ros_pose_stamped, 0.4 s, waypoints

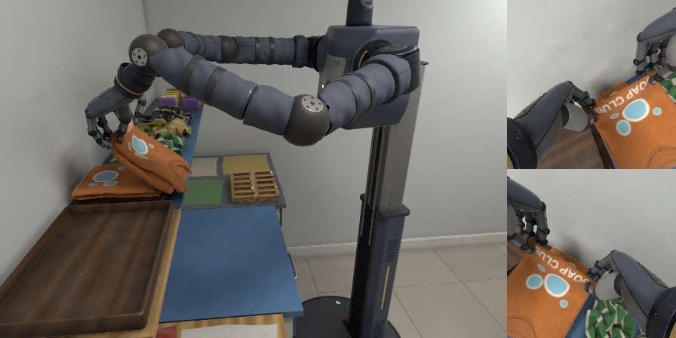R 697 40 1310, 8 20 -98, 100 -5 8, 4, tips 16 39 124, 21 57 126, 4 57 125, -13 52 122, -27 53 109. L 719 181 1310, 2 -21 -98, -96 26 -8, 3, tips 17 -40 124, 23 -58 126, 4 -58 125, -12 -52 121, -27 -53 109. Base. Camera 588 970 1556, -20 -89 -41, -97 23 -2
right_pose: {position: {x: 0.6969, y: 0.0396, z: 1.3103}, orientation: {x: -0.718, y: -0.687, z: -0.099, w: 0.042}}
right_gripper: {position: 0.0035}
right_thumb: {thumb_x: 0.0158, thumb_y: 0.0386, thumb_z: 0.1238}
right_index: {index_x: 0.0209, index_y: 0.0571, index_z: 0.1255}
right_middle: {middle_x: 0.0037, middle_y: 0.0571, middle_z: 0.1250}
right_ring: {ring_x: -0.0129, ring_y: 0.0516, ring_z: 0.1220}
right_little: {little_x: -0.0273, little_y: 0.0532, little_z: 0.1093}
left_pose: {position: {x: 0.7191, y: 0.1815, z: 1.3104}, orientation: {x: 0.603, y: -0.791, z: 0.091, w: 0.056}}
left_gripper: {position: 0.0029}
left_thumb: {thumb_x: 0.0166, thumb_y: -0.0403, thumb_z: 0.1236}
left_index: {index_x: 0.0226, index_y: -0.0579, index_z: 0.1263}
left_middle: {middle_x: 0.0038, middle_y: -0.0584, middle_z: 0.1255}
left_ring: {ring_x: -0.0124, ring_y: -0.0516, ring_z: 0.1214}
left_little: {little_x: -0.0275, little_y: -0.0532, little_z: 0.1091}
base: {forward: 0.0000, left: 0.0000, turn_left: 0.000}

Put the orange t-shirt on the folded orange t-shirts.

right_pose: {position: {x: 0.7023, y: 0.0387, z: 1.3060}, orientation: {x: -0.719, y: -0.687, z: -0.100, w: 0.041}}
right_gripper: {position: 0.0000}
right_thumb: {thumb_x: 0.0168, thumb_y: 0.0518, thumb_z: 0.1187}
right_index: {index_x: 0.0206, index_y: 0.0465, index_z: 0.1217}
right_middle: {middle_x: 0.0039, middle_y: 0.0535, middle_z: 0.1233}
right_ring: {ring_x: -0.0128, ring_y: 0.0513, ring_z: 0.1219}
right_little: {little_x: -0.0272, little_y: 0.0540, little_z: 0.1093}
left_pose: {position: {x: 0.7239, y: 0.1819, z: 1.3067}, orientation: {x: 0.603, y: -0.790, z: 0.091, w: 0.055}}
left_gripper: {position: 0.0000}
left_thumb: {thumb_x: 0.0167, thumb_y: -0.0533, thumb_z: 0.1186}
left_index: {index_x: 0.0207, index_y: -0.0469, index_z: 0.1223}
left_middle: {middle_x: 0.0038, middle_y: -0.0534, middle_z: 0.1235}
left_ring: {ring_x: -0.0124, ring_y: -0.0506, ring_z: 0.1214}
left_little: {little_x: -0.0274, little_y: -0.0531, little_z: 0.1091}
base: {forward: 0.0001, left: 0.0000, turn_left: 0.000}
